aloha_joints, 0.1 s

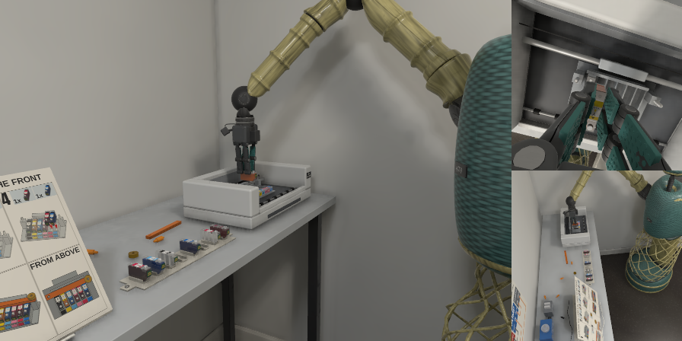R joints 145 26 -2 101 151 44 -149, 724 -440 145, 0 1 -100, -44 -90 -1, 14. Torso joints 595. Base. Camera 574 926 409, 8 -98 -20, -100 -8 -2
[2.525, 0.457, -0.034, 1.770, 2.637, 0.762, -2.606, 0.12, 0.595, 0.000, 0.000, 0.000]

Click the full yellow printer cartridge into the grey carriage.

[2.513, 0.494, -0.010, 1.776, 2.564, 0.750, -2.555, 0.00, 0.595, 0.000, 0.000, 0.000]
